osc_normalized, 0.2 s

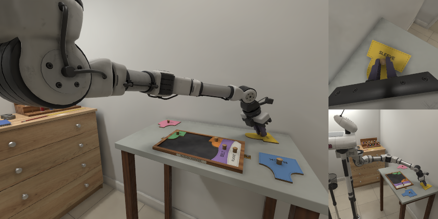R 966 -257 24, 45 -31 -84, -56 -83 0, 16. Base. Camera 168 -293 282, 77 60 -21, 61 -79 -1

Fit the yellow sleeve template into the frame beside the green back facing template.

[-0.003, 0.004, 0.117, 0.000, 0.000, 0.000, 1.00, 0.000, 0.000, 0.000]
